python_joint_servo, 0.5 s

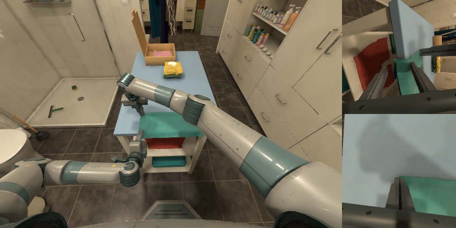R joints 67 -15 -76 54 -129 92 64, 652 178 18, 14 -7 -99, 1 -100 7, 3. L joints 34 40 -92 130 -29 -92 3, 507 163 -16, 88 2 -47, 47 2 88, 62. Torso joints 767. Base. Head 0 50. Camera 132 2 638, 64 0 -77, 0 -100 0
right.servo_j([1.165, -0.258, -1.320, 0.941, -2.253, 1.613, 1.115])
right.gripper.move(0.003)
left.servo_j([0.599, 0.702, -1.613, 2.262, -0.513, -1.601, 0.048])
left.gripper.move(0.062)
torso.move(0.767)
base.move(0.000, 0.000, 0.000)
head.move(-0.002, 0.872)

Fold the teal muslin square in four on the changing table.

right.servo_j([1.166, -0.228, -1.289, 0.953, -2.233, 1.567, 1.083])
left.servo_j([0.540, 0.690, -1.661, 2.193, -0.771, -1.597, 0.108])
